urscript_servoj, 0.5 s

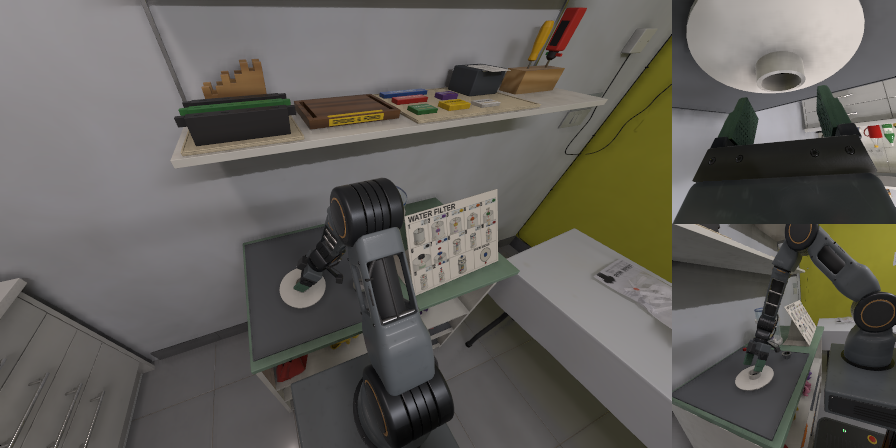R joints 0 34 119 70 34 48, 484 102 71, 19 53 -83, -94 35 0, 74. Torso joints 511. Base. Camera 18 139 744, 69 -25 -68, -33 -94 0
servoj([-0.0064, 0.6002, 2.0856, 1.2299, 0.5918, 0.8383])
rq_move(55)
set_torso([0.511])
set_base([0.000, 0.000, 0.0000])

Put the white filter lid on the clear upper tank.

servoj([-0.0107, 0.6798, 2.0707, 1.3284, 0.5723, 0.7257])
set_base([0.000, 0.000, 0.0002])
